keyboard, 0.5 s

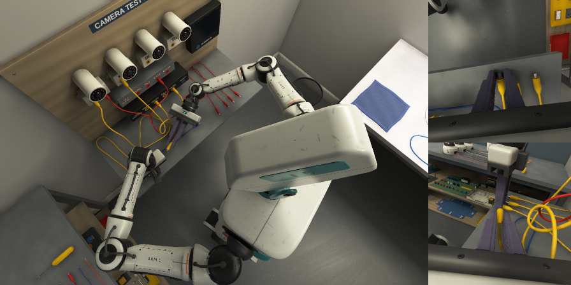R -150 965 341, -44 38 -82, -88 0 47, 13. L -215 1026 226, 0 100 0, -73 0 -69, 17. Base. Camera 1038, 4 94 34, 100 -4 0

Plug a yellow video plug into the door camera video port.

R> d7 r1 s6 e5 x13 L> r16 e1 x17
